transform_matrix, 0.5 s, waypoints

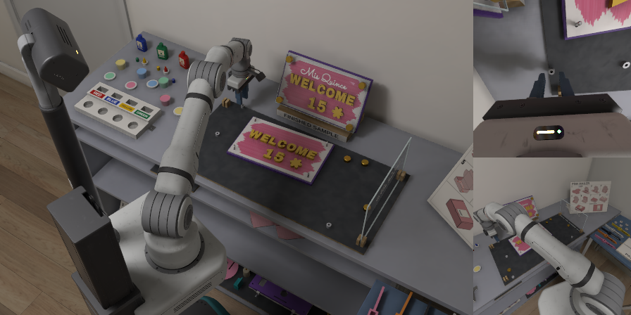R 646 421 53, 0 0 -100, -95 -30 0, 28. Base. Camera -318 -828 1487, 40 54 -74, 77 -63 -5
matrix: 0.303 -0.953 -0.003 0.646 -0.953 -0.303 0.002 0.421 -0.003 0.002 -1.000 0.053; gripper: 0.028
base: 0.000 0.000 0.000

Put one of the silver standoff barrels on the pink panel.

matrix: 0.303 -0.953 -0.003 0.647 -0.953 -0.303 0.002 0.422 -0.003 0.002 -1.000 0.026
